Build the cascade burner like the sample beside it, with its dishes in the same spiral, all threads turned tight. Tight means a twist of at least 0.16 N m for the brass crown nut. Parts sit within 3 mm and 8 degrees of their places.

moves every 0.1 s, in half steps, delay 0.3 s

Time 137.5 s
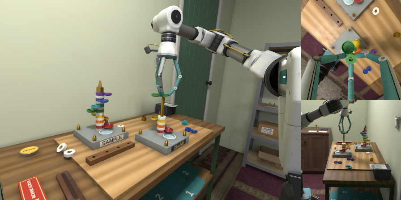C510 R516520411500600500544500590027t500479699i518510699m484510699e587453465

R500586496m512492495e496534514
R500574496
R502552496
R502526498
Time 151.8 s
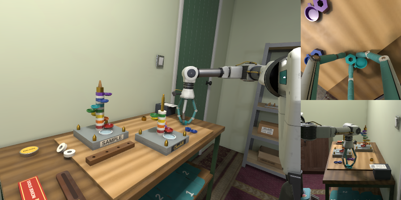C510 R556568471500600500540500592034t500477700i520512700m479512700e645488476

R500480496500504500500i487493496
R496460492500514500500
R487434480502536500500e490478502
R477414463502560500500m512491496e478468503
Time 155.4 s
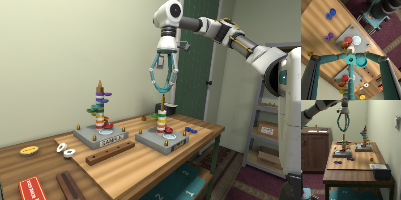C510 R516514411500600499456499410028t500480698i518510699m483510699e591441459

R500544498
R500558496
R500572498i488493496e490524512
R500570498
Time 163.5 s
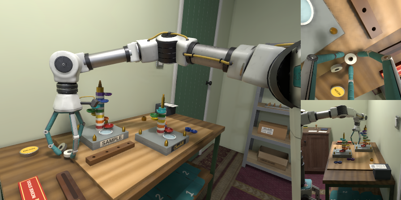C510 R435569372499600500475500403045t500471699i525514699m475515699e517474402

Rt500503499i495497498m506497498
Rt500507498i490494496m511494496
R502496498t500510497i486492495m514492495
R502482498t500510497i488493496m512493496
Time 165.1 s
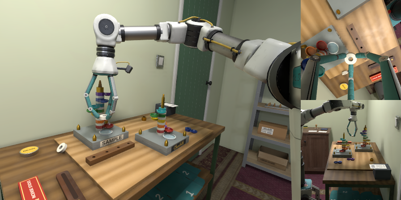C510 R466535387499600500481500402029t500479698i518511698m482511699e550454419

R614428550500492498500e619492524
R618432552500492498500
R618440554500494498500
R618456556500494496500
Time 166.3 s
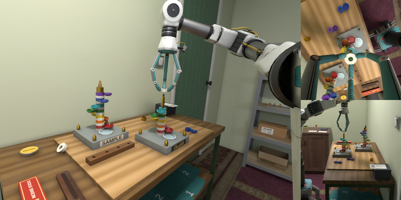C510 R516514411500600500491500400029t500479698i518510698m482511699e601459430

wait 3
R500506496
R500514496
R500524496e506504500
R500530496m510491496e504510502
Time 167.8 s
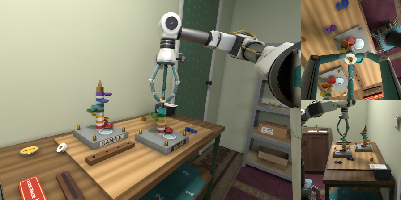C510 R515527411500600500491500400029t500478699i518510699m482510699e602463431

hold
hold
R500498498t500507498i493494497m508494497
R500496498t500502499i497498499m503498499
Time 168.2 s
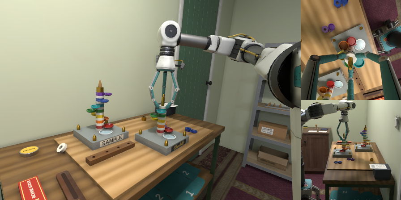C510 R515532411500600500491500400029t500478699i518510699m482510699e602464431

Rt500499500i501500500m499500500
R500492498t500499500i501501500m499501500
R500480498t500498500i502501500m498501500
R500462496t500498500i502501500m498501500
R500434496500496500500t500496500i504503500m495502500
R502410498500492500500i504503500m496503500e500472490
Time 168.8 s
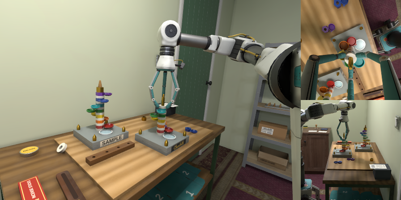C510 R515531411500600500491500400034t500476699i520511699m480511699e602464431

R510406504500488500500t500497501e506472488
R522418515502484500500t500498501i502501501m498502501
R547448538502478498500
R570480560500470498500
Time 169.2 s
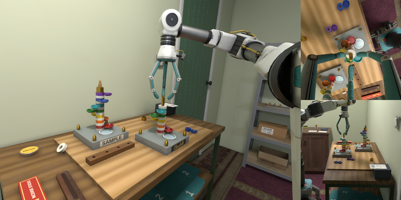C510 R516517411500600500495500400043t500472699i524514699m476514699e602460430

R586522573500464500500
R587556575500460500500
R582584567502458500500
R574598561502456498500
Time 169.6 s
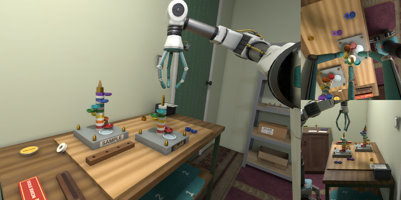C510 R526512421500600500512500401046t500471700i525515700m474515700e611465430

R568606554502456498500
R564610550502456500500
R560614546502458500500
R559616544502460500500
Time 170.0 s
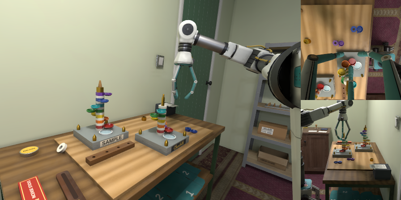C510 R540529433500600500537500407046t500471700i525515700m474515700e625480429

R553614540500466500500
R547606534500472500500
R537582525502480500500
R528556515502488500500
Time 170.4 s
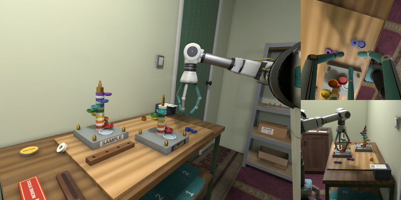C510 R550550442500600500559500419046t500471700i525515700m474515700e636492424

R516528507502494500500
hold
hold
hold
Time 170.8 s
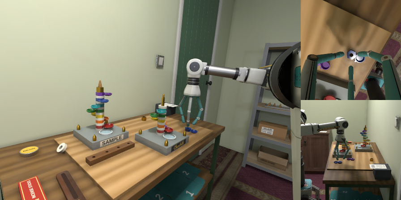C510 R556562446500600500566500425046t500471700i525515700m474515700e641496421

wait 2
R498504498
R498512498
R498522498
R498524498
R500522496
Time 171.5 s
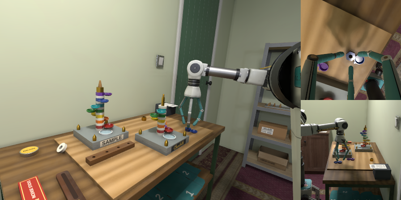C510 R556563446500600500566500425046t500471700i525515700m474515700e641496421

R500520496
hold
hold
hold
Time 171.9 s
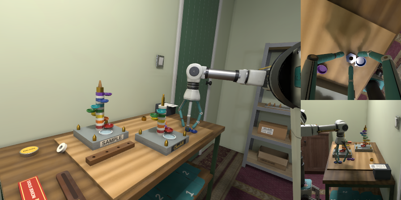C510 R555567446500600500566500425046t500471700i525515700m474515700e641496421

hold
Rt500506500i495497500m505497500
Rt500511500i490494500m510494500
Rt500508500i494496500m507496500
Rt500505499i493496498m507496498
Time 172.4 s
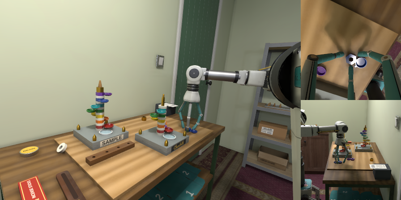C510 R555568446500600500566500425044t500472700i524514700m475515700e641497421

Rt500507497i489494496m511494496
Rt500509497i487493495m512493495
R500490498
R500474496m511493496
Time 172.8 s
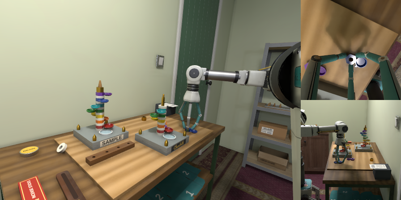C510 R555568446500600500566500425029t500479699i518510700m482511699e641497421

R492448490
R481416479500502500500i487494496
R465392469500504500500t500509497m511492496
R451380456498506500500
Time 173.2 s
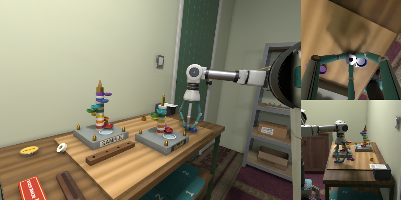C510 R555565445500600500566500425028t500480699i518510699m482511699e641496421

R442378448498506498500m512492496e443448530
R436380444500508498500e437436528
R434384440500508500500e431430524
R432388438500508500500e433426520
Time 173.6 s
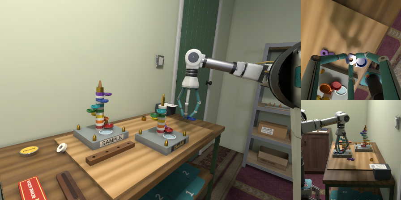C510 R548545439500600500564500423028t500480698i518510699m482510699e634490426

R426394433498508500500
R420400431500508500500
R417416425500506500500
R413438421500506500500
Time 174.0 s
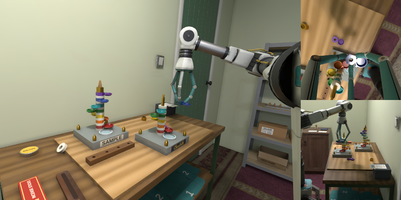C510 R534523427500600500560500420028t500480698i518510699m482510699e621476430

R420466427
R438488442e444468500
R465502463e472484499
R485504481
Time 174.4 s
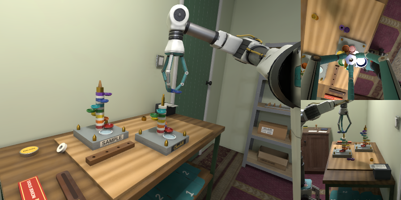C510 R520513415501600500557500418028t500480698i518510699m482510699e604463431

hold
Rt500508498i486493495
hold
hold
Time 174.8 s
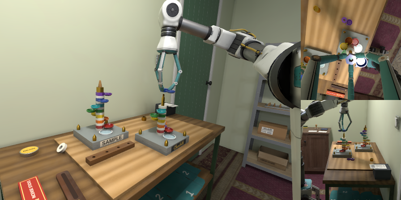C510 R516514411501600500557500418028t500480698i518510699m482510699e600461430

R500502498500502502500
R500510500500504500500
R500520500
R500526498500502500500
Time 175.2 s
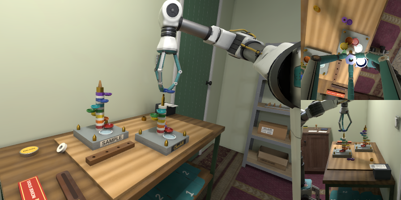C510 R516514411500600500557500418028t500480699i518510699m482510699e600461430

R500532496
R502534496
R500540496
R500544498
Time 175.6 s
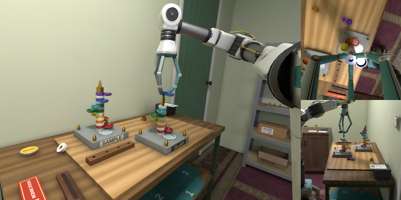C510 R515518411500600500555500417028t500480699i518510699m482510699e600463431

R500540498
R500532498
R500518496
R500508496
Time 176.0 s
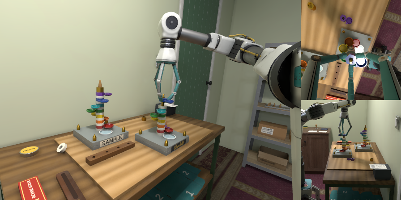C510 R516526411500600499555500417028t500480698i518510699m482510699e601466432

hold
hold
hold
R500496498t500504499i493497498m506496498
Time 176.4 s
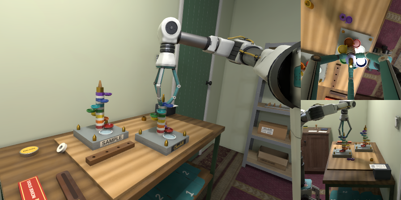C510 R516529411500600500555500417028t500480699i518510699m482510699e601467432

Rt500499500i499500500m500500501
R500494498i501500500m499500500
R500492496t500498500i501501500m499501500
R500478496t500498500i502501500m499501499
R500458496t500497500i502501500m498501500e500482494
R498426496500506500500t500491500i508504500m492504500
R490404494500514500500t500490500i509505500m491505500
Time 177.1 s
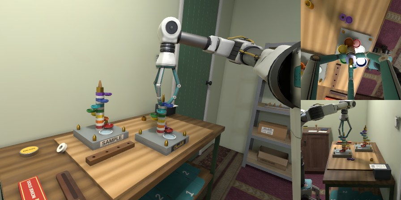C510 R516528411500600499555500417032t500478699i519511699m480511699e601467432

R457406481502524502500t500492501m493504500
R421430463504532502500
R388470448504540502500e395444480
R372506442506548502500e383452476
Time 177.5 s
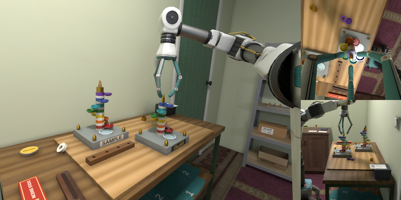C510 R514515411499600499551500414050t500468699i527515699m473516699e598460430

R368540441506554504500e379466474
R370560442508558506500e379480472
R376574446508560506500e379490468
R382582450508562504500
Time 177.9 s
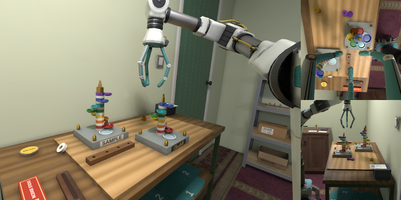C510 R495510403499600503528503404054t500466700i529517699m471516699e577450426

R384588454508562504500
R385592458510564504500
R385594460510562502500
R385596464510560502500
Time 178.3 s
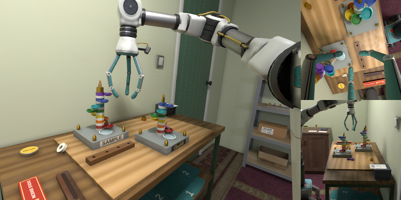C510 R473524394499600508491508401054t500466700i529517699m471516699e554449418

R383596466508556502500
R383594470508552502500
R385590474508546500500
R391584478506538500500
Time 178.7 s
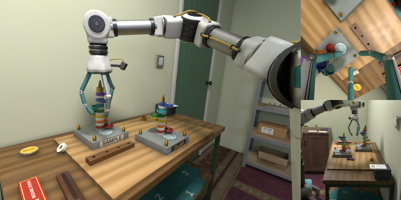C510 R452541388503599513455513412054t500466700i529517699m471516699e530455407

R411564481504526500500
R438542488504516502500
R468520493
hold
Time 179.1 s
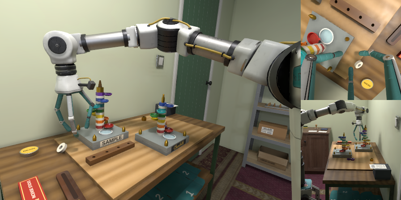C510 R432557383508598516432517428054t500466700i529517699m471516699e510469391

hold
hold
hold
R500498498
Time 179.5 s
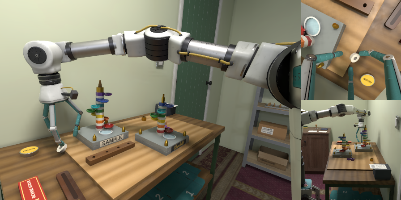C510 R426561382508598517429517432054t500466700i529517699m471516699e507473387

R500502500
R500508500
R500512500500502500500
R500512498
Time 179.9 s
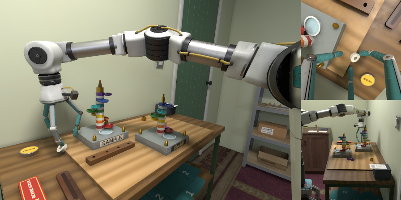C510 R426561382508598517429517432054t500466700i529517699m471516699e507473388

R502512498
R502512498
R502512500
R500512498
